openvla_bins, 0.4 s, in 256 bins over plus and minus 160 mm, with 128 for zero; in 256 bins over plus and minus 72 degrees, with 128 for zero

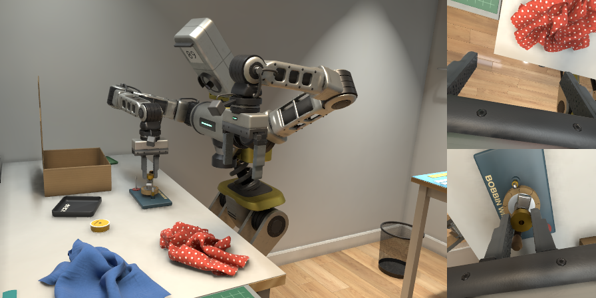R -246 86 1293, -5 97 23, -90 6 -43, 25. L 40 37 854, -5 97 23, -50 -22 84, 110. Base. Camera 477, 5 -97 -23

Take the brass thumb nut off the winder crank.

138 118 109 128 132 129 0 128 128 128 128 128 128 255 128 128 128
